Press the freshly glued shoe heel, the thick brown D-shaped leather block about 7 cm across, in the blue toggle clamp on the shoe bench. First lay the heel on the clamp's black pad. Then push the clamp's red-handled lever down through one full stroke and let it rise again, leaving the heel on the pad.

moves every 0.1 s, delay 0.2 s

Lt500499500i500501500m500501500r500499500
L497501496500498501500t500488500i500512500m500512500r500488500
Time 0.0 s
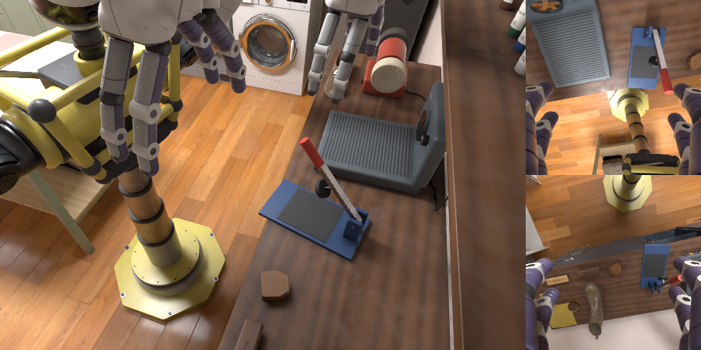C548 R469586362500600500550500586202t529383735i529616735m471616735r471384735e360539338 L551610438500600500450500414202t529617735i529383735m471383735r471617735e511555545

L493502491501495502500
L488503484502491503500t500490500i500511500m500511500r500489500
L484505478502487504500t500494500i500511500m500511500r500489500
L482506474502485505500t500495500i500511500m500511500r500489500e495496472
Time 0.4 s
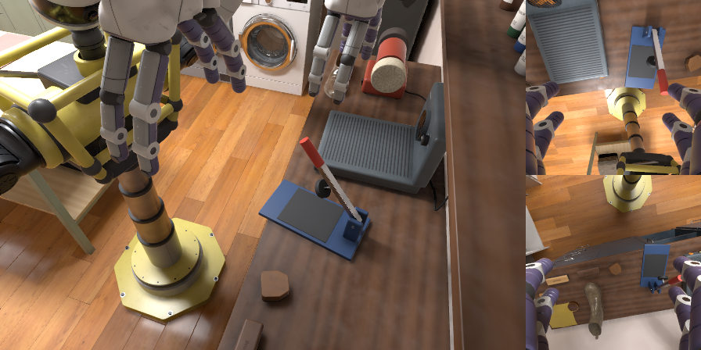C548 R469586362500600500550500586202t529383735i529616735m471616735r471384735e360539338 L549611436498600501455500411185t529605735i529395735m471395735r471605735e511555543

L481507473502485506500t500494500i500511500m500511500r500489500e494497471
L480508471502484507500t500493500i500511500m500511500r500489500e496500472
L480509471501483507500t500492500i500511500m500511500r500489500e498501476
L481509472500483506500t500492500i500511500m500511500r500489500
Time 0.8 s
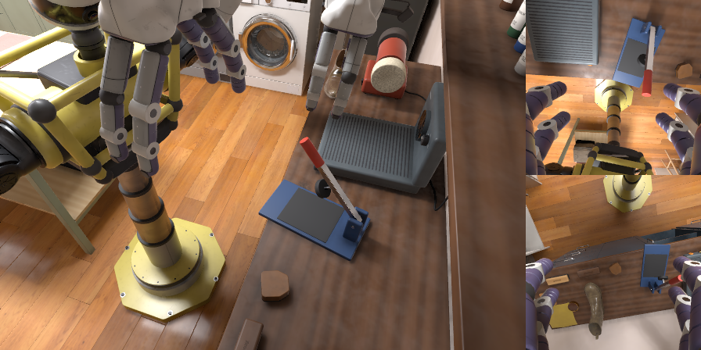C548 R469586362500600500550500586202t529383735i529616735m471616735r471384735e360539338 L540614424490599503477501403164t529597735i529408735m471408735r471592735e509553532

L480509473499484506500t500492500i500511500m500511500r500489500
L480510472498484507500t500491500i500511500m500511500r500489500
L481512472498483507500t500491500i500511500m500511500r500489500
L481513473498483507500t500491500i500512500m500512500r500488500e509509496
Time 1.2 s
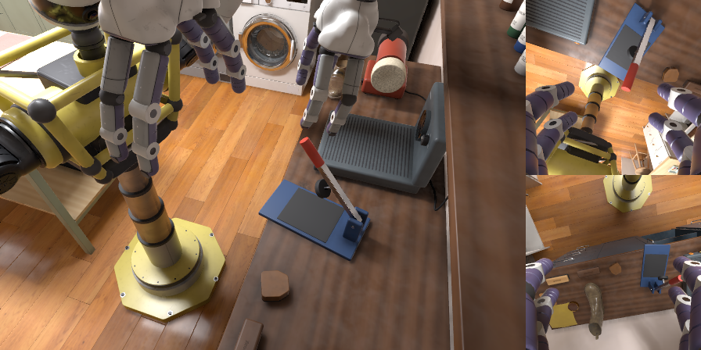C548 R469586362500600500550500586202t529383735i529616735m471616735r471384735e360539338 L531617412480598501503501400139t529587735i529422735m471422735r471578735e507554521

L480512474497483506500t500491500i500512500m500512500r500488500e510509500
L481513475496484506500t500490500i500505500m500505500r500495500e506505502
L481514475496484506500t500490500i500505500m500505500r500495500e502501503
L481515475496483506500t500489500e501499506
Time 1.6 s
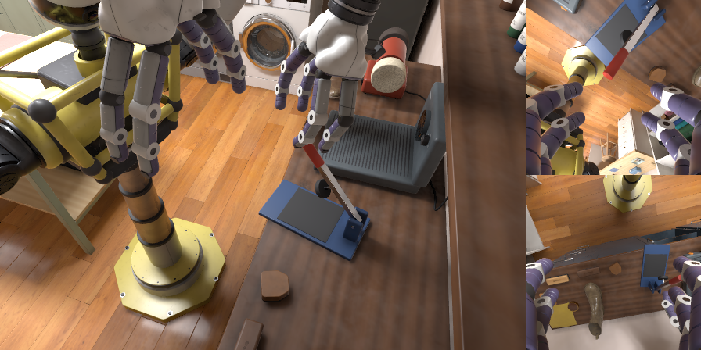C548 R469586362500600500550500586202t529383735i529616735m471616735r471384735e360539338 L522623400472596493529501404113t529575735i529436735m471436735r471564735e509556517

L481516475495482506500t500500499i500502500m500502500r500498500e504501509
L482517476495483505500t500493499i500514498m500514498r500486498e511507513
L483517478494483505500t500495500i500501500m500501500r500499500e510506514
L482518478494483505500t500488499i500513498m500513498r500487498
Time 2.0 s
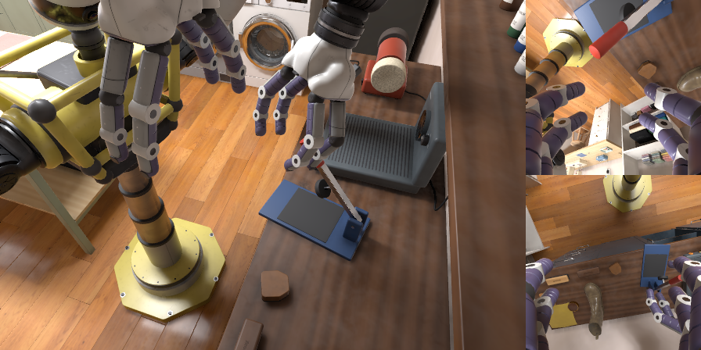C548 R469586362500600500550500586202t529383735i529616735m471616735r471384735e360539338 L513630388468593482553502415102t529566734i529439735m471439735r471561735e509556517

L482519478493483505500t500498501i500494501m500494501r500506501
L483519478493483504500t500501500
L484520480493483504500i500492501m500492501
L485522481493483504500
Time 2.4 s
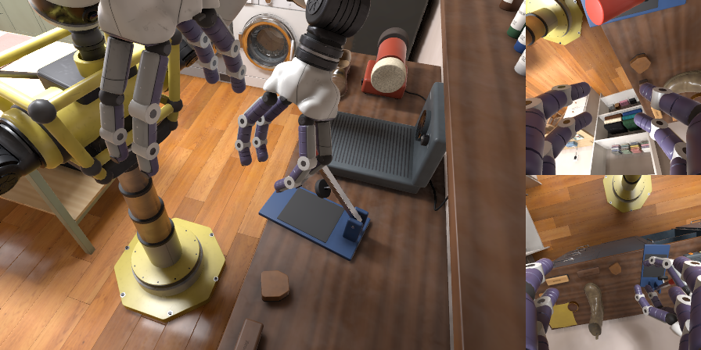C548 R469586362500600500550500586202t529383735i529616735m471616735r471384735e360539338 L506638377468589468573501431087t529558735i529446734m471446734r471554734e511557520

L486523482492483503500
L488523483492484502500e489489507
L489525483492483502500e486487504
L490527483491483502500e485488500
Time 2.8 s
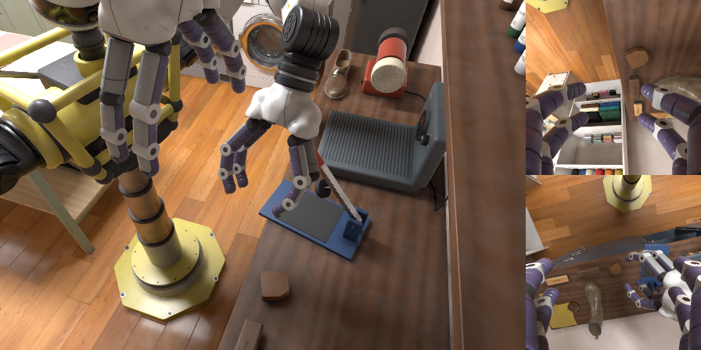C548 R469586362500600500550500586202t529383735i529616735m471616735r471384735e360539338 L499648368473584453588501452094t529560734i529441735m471441735r471560735e508555522

L493528486491484502500e483488497
L496529488491484501500e483489493
L499530489490484501500e483490489
L503531490489484501500e483492485
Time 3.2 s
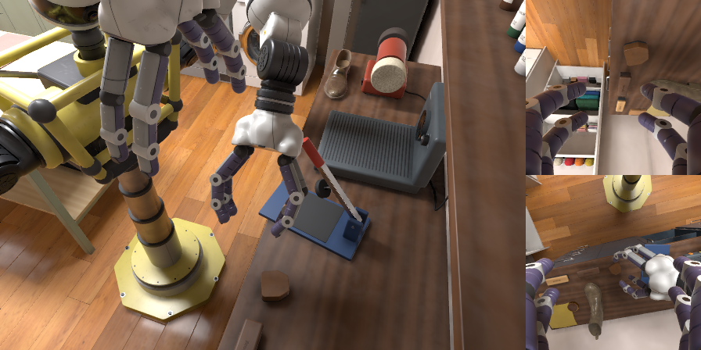C548 R469586362500600500550500586202t529383735i529616735m471616735r471384735e360539338 L496660360484578439597501476094t529560734i529440735m471440735r471560735e502550520

L508534492489484500500
L513534495489486499500
L518532498489488498500
L519528501490490498500
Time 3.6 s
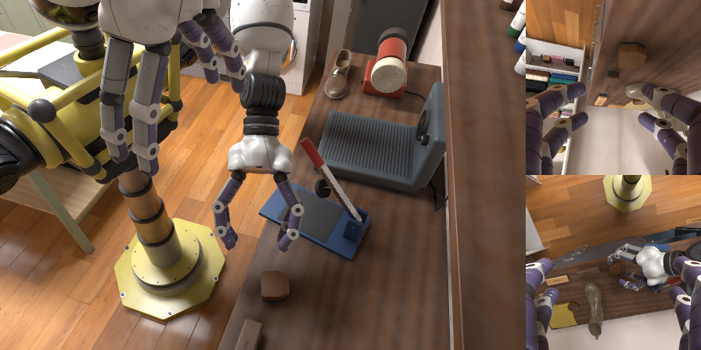C548 R469586362500600500550500586202t529383735i529616735m471616735r471384735e360539338 L499674354498567426600501499094t529560734i529440735m471440735r471560735e495547513

L517522502492493499500
L512512502495496499500
L505505502
hold
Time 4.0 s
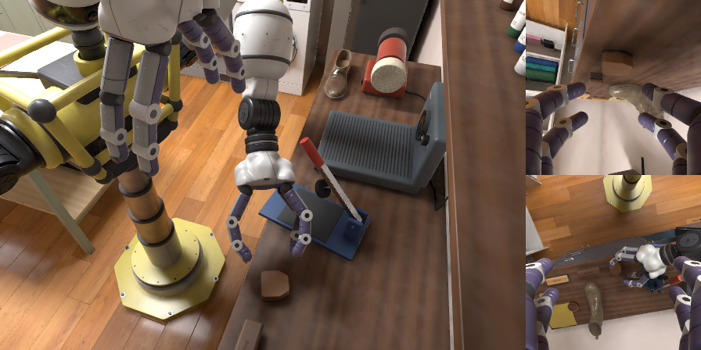C548 R469586362500600500550500586202t529383735i529616735m471616735r471384735e360539338 L507684354509556418599501512094t529560734i529440735m471440735r471560735e500552506

hold
L500501499
L501507494
L502514488
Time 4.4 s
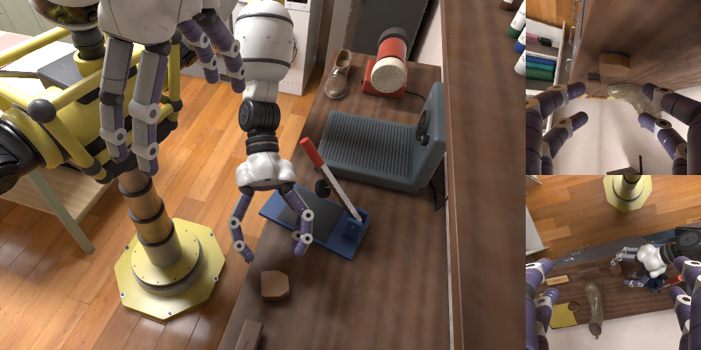C548 R469586362500600500550500586202t529383735i529616735m471616735r471384735e360539338 L507685354510556418599500512094t529560734i529440735m471440735r471560735e501553506

L503520484
L502523482
L502523481
L502522483
